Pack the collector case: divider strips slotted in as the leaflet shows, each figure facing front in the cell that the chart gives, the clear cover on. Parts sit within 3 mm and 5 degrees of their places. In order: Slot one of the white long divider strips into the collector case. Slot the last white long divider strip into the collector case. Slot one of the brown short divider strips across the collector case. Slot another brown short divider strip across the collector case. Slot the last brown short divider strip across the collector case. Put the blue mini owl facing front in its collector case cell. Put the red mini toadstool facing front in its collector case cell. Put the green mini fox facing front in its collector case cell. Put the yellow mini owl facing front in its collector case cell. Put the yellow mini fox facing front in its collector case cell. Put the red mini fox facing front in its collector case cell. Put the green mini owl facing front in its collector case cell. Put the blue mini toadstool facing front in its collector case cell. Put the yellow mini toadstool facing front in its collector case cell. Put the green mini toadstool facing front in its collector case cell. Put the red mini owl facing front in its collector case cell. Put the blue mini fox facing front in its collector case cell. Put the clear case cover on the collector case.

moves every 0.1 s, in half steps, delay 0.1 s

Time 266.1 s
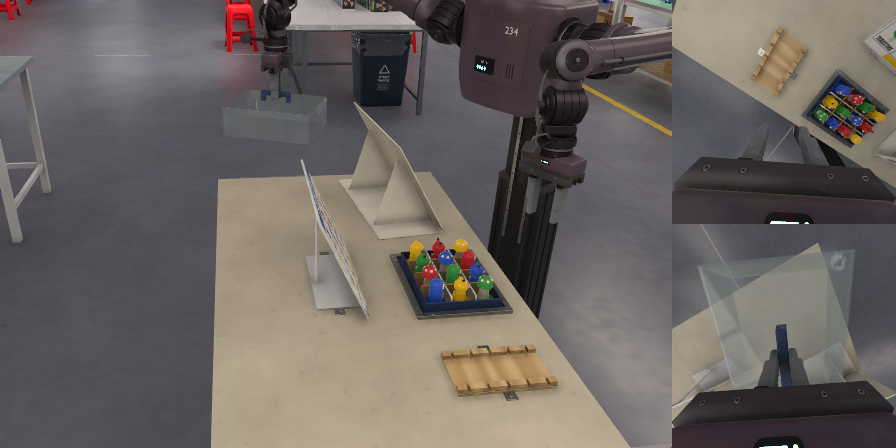C527 R462626683500600500526500597013e516549734 L600636525500600500439501579043e670554545

R565478395500522500500e489476447
R571486395499520498500e489480444
R576490398497520500500e492478441
R582488402498520501500e499468438
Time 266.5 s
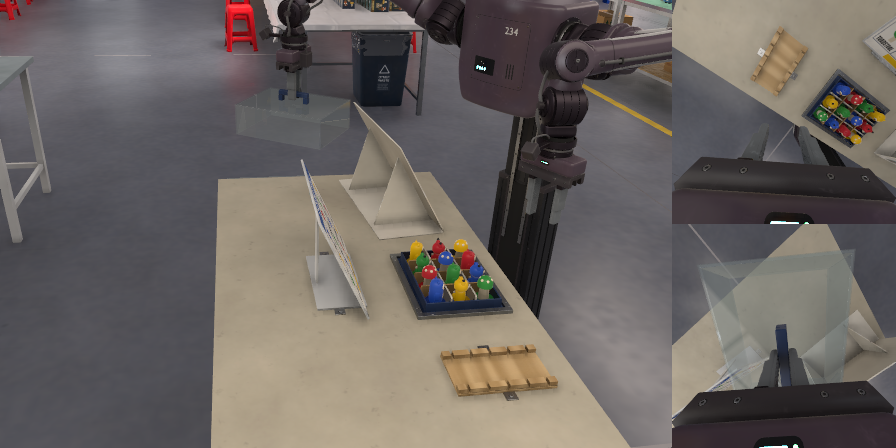C527 R477621660500600501543499590013e514543723 L600636525501600500439501579043e670555545

R589488406500520500500e501470433
R592490411499520498500e501478433
R595490414497520500500e508472433
R596490421497522500500e513472432
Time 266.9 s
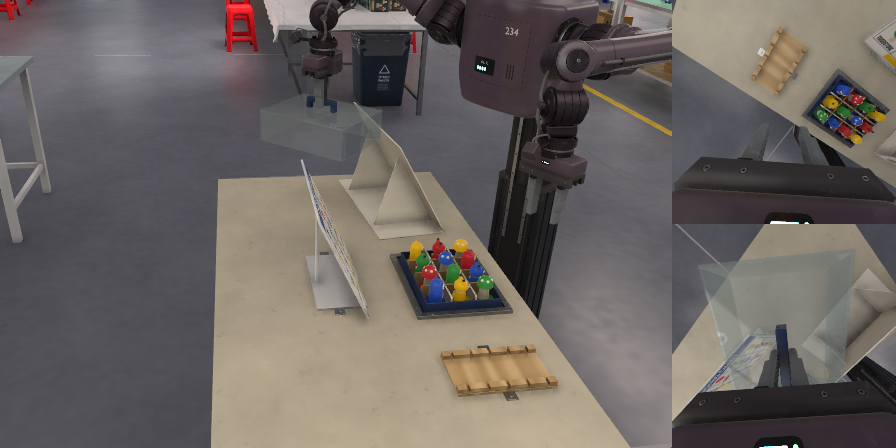C527 R496619639500600501557500582013e515537710 L601636525500600500439501579043e670555545

R601488425499522498500e511482430
R603490426499520498500e512490424
R604490428499520498500e526478423
R604490428499520498500e534478419
